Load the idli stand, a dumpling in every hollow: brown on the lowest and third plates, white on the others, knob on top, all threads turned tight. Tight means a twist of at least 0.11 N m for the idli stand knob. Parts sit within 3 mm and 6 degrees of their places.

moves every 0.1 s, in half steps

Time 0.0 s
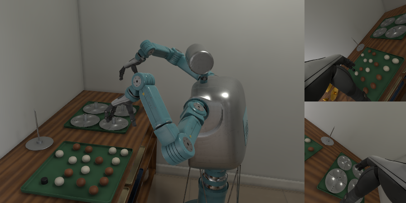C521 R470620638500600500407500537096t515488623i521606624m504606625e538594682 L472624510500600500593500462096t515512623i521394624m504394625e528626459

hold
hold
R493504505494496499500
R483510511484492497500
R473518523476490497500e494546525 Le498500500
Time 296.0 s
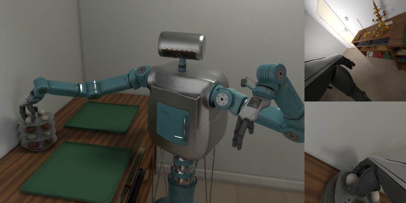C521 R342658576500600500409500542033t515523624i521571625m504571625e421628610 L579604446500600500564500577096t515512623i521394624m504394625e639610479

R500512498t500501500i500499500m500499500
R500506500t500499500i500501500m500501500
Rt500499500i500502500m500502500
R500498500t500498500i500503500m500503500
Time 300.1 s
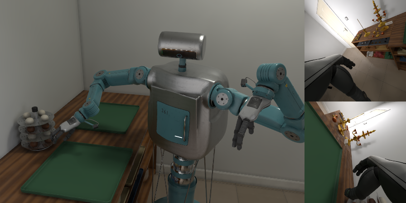C521 R388676555447585501448469420052t515513624i521580625m504580625e429623645 L579604446500600500564500577096t515512623i521394624m504394625e639610479

R500500500
hold
hold
hold
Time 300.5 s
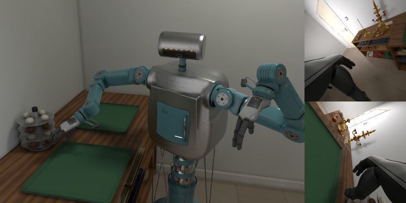C521 R388676555447585501448469420052t515513624i521580625m504580625e429623645 L579604446500600500564500577096t515512623i521394624m504394625e639610479

hold
hold
hold
hold
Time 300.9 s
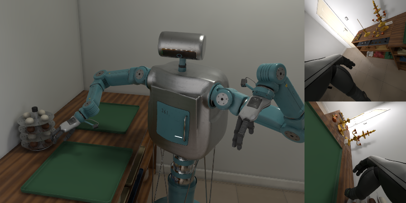C521 R388676555447585501448469420052t515513624i521580625m504580625e429623645 L579604446500600500564500577096t515512623i521394624m504394625e639610479

done
